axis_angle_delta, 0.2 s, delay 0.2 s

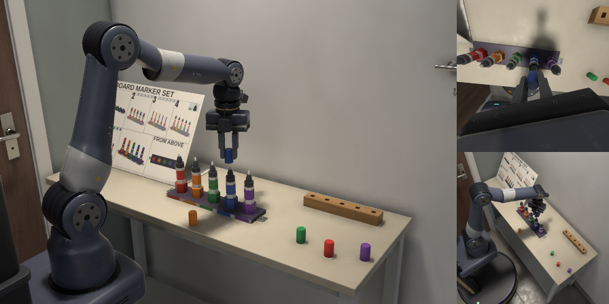R 497 -105 172, -1 0 -100, 39 -92 -1, 22. Base. Camera -559 -887 693, 75 55 -37, 59 -81 -3

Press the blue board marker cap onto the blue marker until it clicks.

position: 0.1 -0.2 -2.7; gripper: 0.0
base: 0.0 0.0 0.0
